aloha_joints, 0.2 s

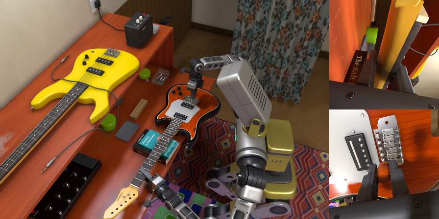R joints 28 87 -14 122 -82 101 -128, 323 -369 111, 2 5 -100, -30 -95 -6, 19. L joints 18 51 -34 114 -136 6 94, 518 145 85, 78 -63 -1, -3 -5 100, 22. Torso joints 223. Base. Camera 263 916 1368, 12 -67 -73, -99 -15 -3
[0.306, 0.891, -0.594, 1.986, -2.372, 0.104, 1.647, 0.20, 0.494, 1.524, -0.237, 2.130, -1.434, 1.762, -2.242, 0.17, 0.223, 0.000, 0.000, 0.000]

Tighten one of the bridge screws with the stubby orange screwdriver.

[0.305, 0.893, -0.600, 1.978, -2.369, 0.093, 1.648, 0.00, 0.495, 1.522, -0.250, 2.134, -1.444, 1.758, -1.701, 0.00, 0.222, 0.000, 0.000, 0.000]
